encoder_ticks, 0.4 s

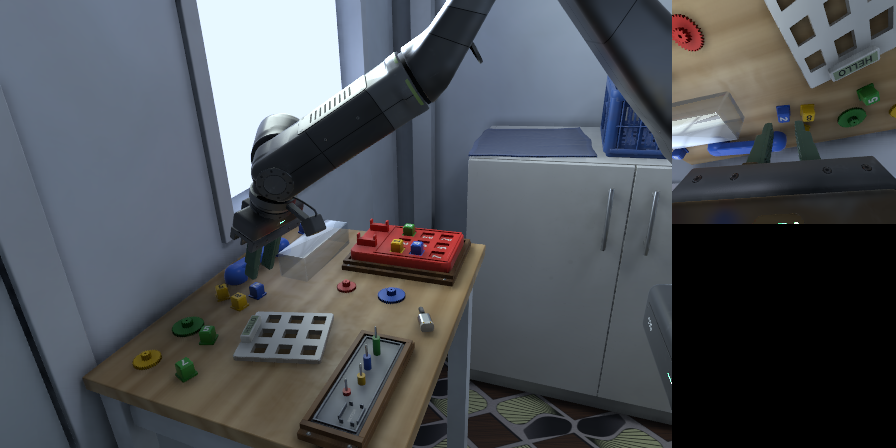R joints -12 55 65 -15 41 37, 761 39 64, 36 -11 -93, 27 96 0, 28. Torso joints 377. Camera 372 647 430, 35 -85 -39, -94 -34 -8
1917,2677,2789,1872,2514,2473,28,377

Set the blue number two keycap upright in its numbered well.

1920,2692,2782,1874,2506,2464,28,376
